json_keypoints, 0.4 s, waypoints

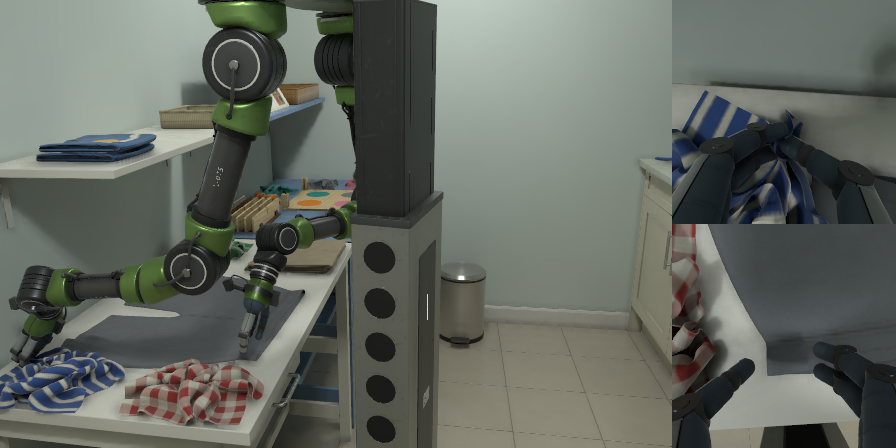R 203 93 844, 25 5 -97, 22 -98 0, 56, tips 0 -37 145, 12 36 146, -12 36 146. L 645 311 821, 48 17 -86, 22 -97 -7, 0, tips 0 4 140, 12 -5 143, -12 -9 144. Base. Camera -471 1099 1451, 39 -88 -28, -91 -40 -3
{"right": {"points": [173.2, 86.1, 959.7, 194.7, 129.6, 843.6, 211.4, 55.7, 843.7], "thumb": [0.0, -37.1, 145.5], "index": [11.5, 35.7, 146.3], "middle": [-11.5, 35.7, 146.3]}, "left": {"points": [587.6, 290.9, 924.3, 647.1, 301.3, 820.2, 642.8, 320.7, 821.6], "thumb": [0.0, 4.3, 140.1], "index": [11.5, -5.0, 143.1], "middle": [-11.5, -9.3, 143.8]}, "base": [0.0, 0.0, 0.000]}

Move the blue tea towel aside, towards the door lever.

{"right": {"points": [173.7, 86.3, 959.7, 195.0, 129.8, 843.5, 211.8, 55.8, 843.7], "thumb": [0.0, -37.4, 145.5], "index": [11.5, 36.5, 146.5], "middle": [-11.5, 36.5, 146.5]}, "left": {"points": [577.8, 295.3, 941.7, 642.3, 303.3, 840.3, 637.7, 322.7, 840.9], "thumb": [0.0, -8.7, 133.1], "index": [11.5, 5.8, 137.9], "middle": [-11.5, 6.8, 138.0]}, "base": [-0.1, -0.1, 0.000]}
